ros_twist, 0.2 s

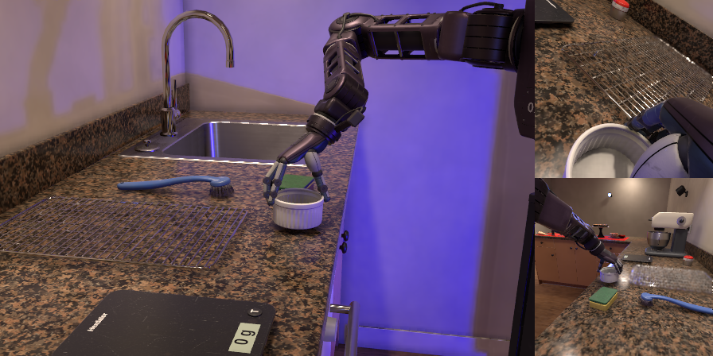R 409 -281 54, 11 24 -96, 91 -42 -1, 81, tips 13 -10 103, 18 88 104, 3 87 106, -11 83 102, -23 80 90. Camera 1009 491 376, -55 -79 -28, -82 57 1

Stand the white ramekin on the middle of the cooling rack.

twist: {linear: {x: 0.049, y: -0.026, z: 0.174}, angular: {x: -0.01, y: -0.02, z: -0.14}}
gripper: {position: 0.070}
thumb: {thumb_x: 0.000, thumb_y: 0.000, thumb_z: 0.000}
index: {index_x: 0.000, index_y: 0.000, index_z: 0.000}
middle: {middle_x: 0.000, middle_y: 0.000, middle_z: 0.000}
ring: {ring_x: 0.000, ring_y: 0.000, ring_z: 0.000}
little: {little_x: 0.000, little_y: 0.000, little_z: 0.000}
